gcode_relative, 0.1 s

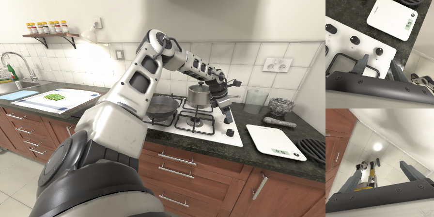R 389 -308 285, 0 0 -100, 0 -100 0, 110. L 588 400 122, 43 -20 -88, -52 -85 -6, 62. Camera 81 82 424, 40 79 -46, 89 -45 0

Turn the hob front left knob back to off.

T1 G91 G1 X0.0 Y0.1 Z0.0
T2 G91 G1 X4.6 Y0.5 Z-8.5 A-0.8 B0.2 C1.5 S62.0
